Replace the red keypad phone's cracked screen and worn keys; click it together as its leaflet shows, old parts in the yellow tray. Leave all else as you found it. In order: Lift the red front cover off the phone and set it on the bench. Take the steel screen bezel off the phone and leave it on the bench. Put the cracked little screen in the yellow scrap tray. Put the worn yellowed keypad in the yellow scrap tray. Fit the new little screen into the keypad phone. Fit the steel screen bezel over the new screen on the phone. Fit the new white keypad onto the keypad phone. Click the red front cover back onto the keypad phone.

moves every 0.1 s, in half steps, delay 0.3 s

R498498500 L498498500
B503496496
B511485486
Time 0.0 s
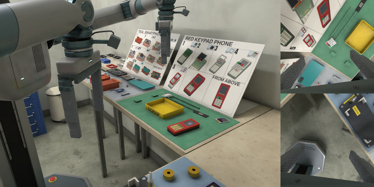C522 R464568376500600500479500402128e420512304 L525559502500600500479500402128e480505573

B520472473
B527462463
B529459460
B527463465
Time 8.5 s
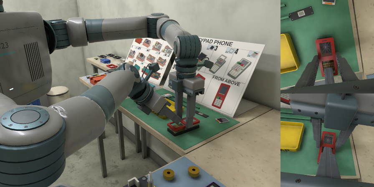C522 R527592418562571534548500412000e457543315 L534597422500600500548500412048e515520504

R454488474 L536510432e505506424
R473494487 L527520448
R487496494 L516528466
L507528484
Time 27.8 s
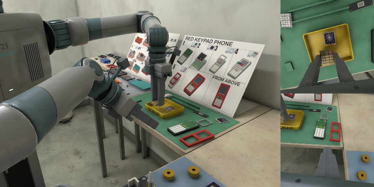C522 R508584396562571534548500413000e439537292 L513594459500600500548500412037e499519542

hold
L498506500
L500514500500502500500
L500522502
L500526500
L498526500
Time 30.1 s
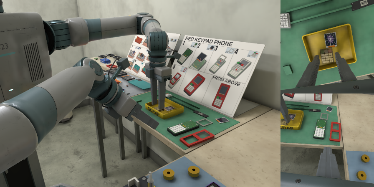C522 R508584396562571534548500413000e439537293 L514597459500600500547500412044e499521543

L618494448500512498500
L622496448500514498500
L624496447500514498500
L624498447500514498500
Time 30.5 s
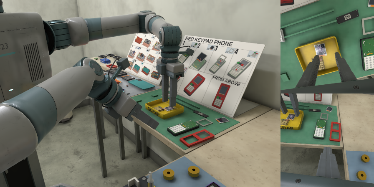C522 R508584396562571534548500412000e439537293 L527593454499600500542501409043e503518535

L622500448500512498500
L618502448499512496500e532508392
L605506455499510496500e527508397
L588510462501510496500
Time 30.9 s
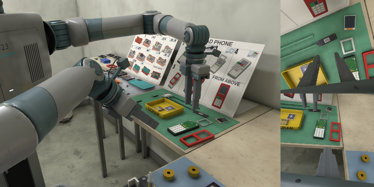C522 R508584396562571534548500412000e439537293 L548593445499600500535500406041e510518521

L562514474
L538518484499506496500
L517514493
L506508499500502498500
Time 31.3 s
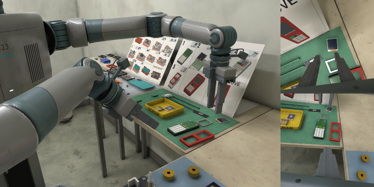C522 R508584396562571534548500412000e439537293 L567594437499600500529500404041e514520504

hold
hold
hold
L500504498
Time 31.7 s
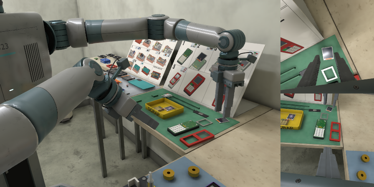C522 R508584396562571534548500413000e439537293 L572596435500600500527500404041e515522499

L504510497
L504518497
L502524500
L500524500
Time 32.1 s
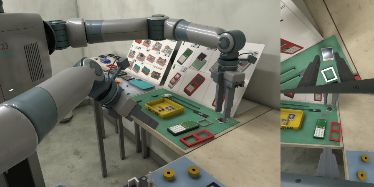C522 R508584396562571534548500413000e439537293 L572597435500600500526500404041e515522499

L498520500
L498514500
L498510500
hold
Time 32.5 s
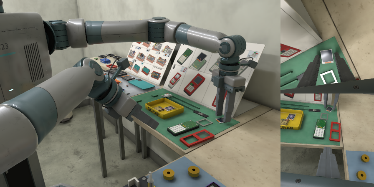C522 R508584396562571534548500412000e439537293 L573601435500600500527500404041e516524498

hold
hold
L496498501500500500495
hold
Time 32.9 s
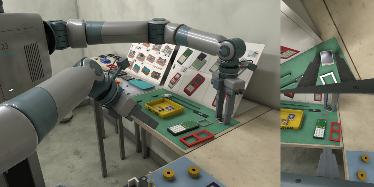C522 R508584396562571534548500413000e439537293 L573603435500600500527500404041e516525497

hold
L498496500500500500495
hold
L498496500500500500495
hold
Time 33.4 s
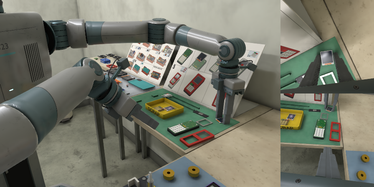C522 R508584396562571534548500413000e439537293 L573603435500600500527500404036e516526498

hold
L498492500
L498482500
L487470496500498498500
L466460490500492498500
L435460482500486500500e498474519
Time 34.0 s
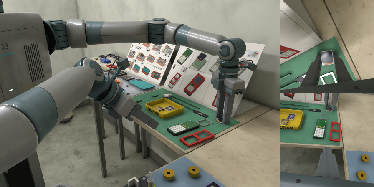C522 R508584396562571534548500413000e439537293 L573603435500600500527500404033e516525498

L407470473500482500500e495476527
L388482469500478502500e495482525
L381494466500478502500
L388500469500480502500
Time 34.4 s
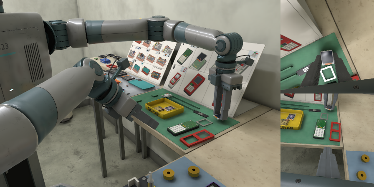C522 R508584396562571534548500413000e439537293 L569598434501600500530500405033e515522501

L403504472500482502500
L425508480500486502500
L448512486498490502500
L470512492498494502500
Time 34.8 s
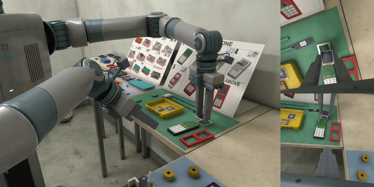C522 R508584396562571534548500413000e439537292 L550596428501600500542500409033e514519505

hold
hold
hold
hold
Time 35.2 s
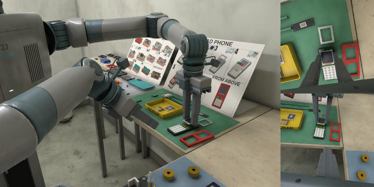C522 R508584396562571534548500413000e439537292 L540598425500600500548500412033e514520506

L498502498
L498506498
L496510501
L498510500
L498508500
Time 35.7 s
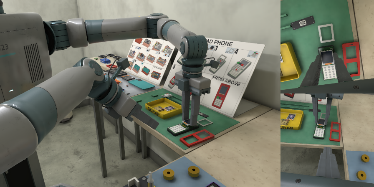C522 R508584396562571534548500413000e439537293 L540599425500600500548500412033e514521506

L498506500
L498504500
hold
hold
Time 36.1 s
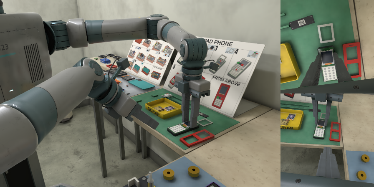C522 R508584396562571534548500413000e439537293 L540600425500600500548500412033e514522506

L498502500502498500510
L498502500502498500509
hold
hold
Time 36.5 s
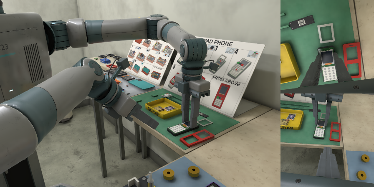C522 R508584396562571534548500413000e439537293 L540601425500600500548500412033e514522506

L498494500
L498482500
L511472506
L538466517e498480502
L562472527
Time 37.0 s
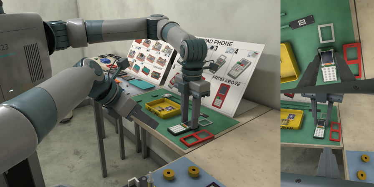C522 R508584396562571534548500412000e439537292 L540601425500600501549501413042e514522505

L576484532
L567500528500500500509
L549510521
L527510511
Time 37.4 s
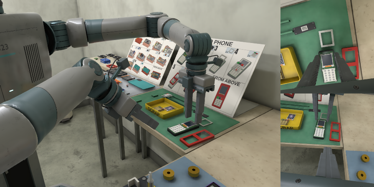C522 R508584396562571534548500412000e439537293 L545596427500600500549500413042e514519506

L511506506
hold
hold
hold
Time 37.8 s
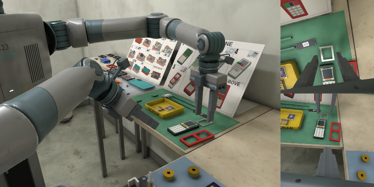C522 R508584396562571534548500412000e439537293 L554597431499600500549501413051e514520505

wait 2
L498506500
L498514500
L496522501
L498522498
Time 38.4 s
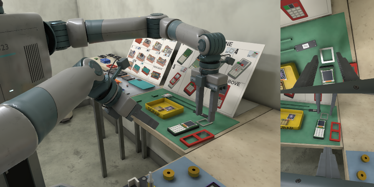C522 R508584396562571534548500413000e439537293 L555598431500600500549500413051e514521506

L498518498
L498512498
L498506500
hold
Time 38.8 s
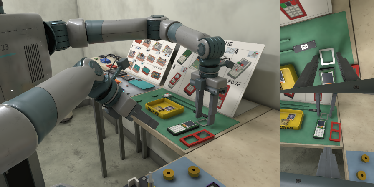C522 R508584396562571534548500413000e439537293 L555601431500600500549500413051e514522505

hold
L498498500500500500460
L498498500500500500460
L496498501500500500460
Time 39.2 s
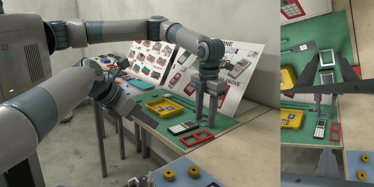C522 R508584396562571534548500413000e439537293 L555603431500600500549500413051e514524505

L496498501500500500490
L498490500500500500490
L498478500500500500490
L484466493
L460458483
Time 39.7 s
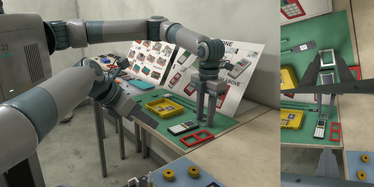C522 R508584396562571534548500413000e439537293 L555603431500600500549500413040e514524505

L436464474e500478498
L423478470e500484498
L428496473e501492494
L445510480
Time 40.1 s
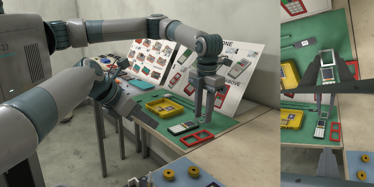C522 R508584396562571534548500413000e439537293 L552598430500600500549500413040e514522506

L467512488
L485508495
hold
hold
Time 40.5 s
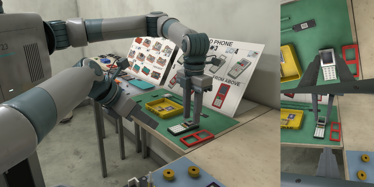C522 R508584396562571534548500413000e439537293 L541597425500600500549500413040e514519506

hold
L498502500
L496504501
L496506501
L498506500
L498506500
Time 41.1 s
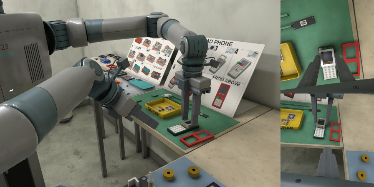C522 R508584396562571534548500412000e439537293 L540598425500600500549500413040e514520505

L498506498
hold
hold
L498500500
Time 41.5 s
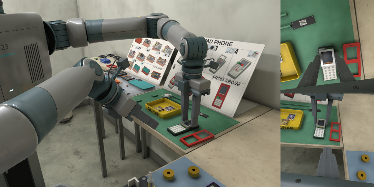C522 R508584396562571534548500413000e439537292 L540600425500600500549500413040e514521505

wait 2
L498506500
L498514500
L498520500
L498526500
hold
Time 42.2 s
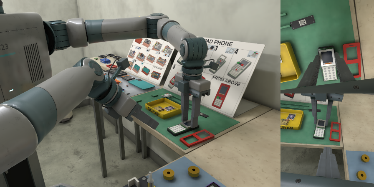C522 R508584396562571534548500413000e439537293 L540600425500600500549500413040e514521505

hold
L496510501
L496498501
L496492501
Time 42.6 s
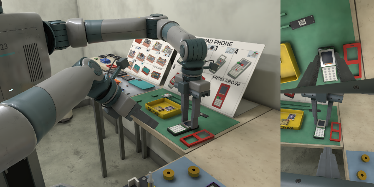C522 R508584396562571534548500413000e439537293 L540601425500600500549500413041e514522505

L496486501
hold
L498488500
hold
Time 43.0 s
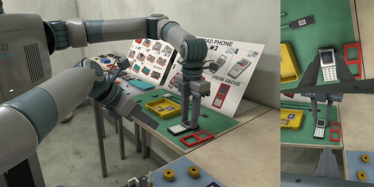C522 R508584396562571534548500412000e439537293 L540601425500600500549501413040e514522505

hold
hold
hold
L496502501
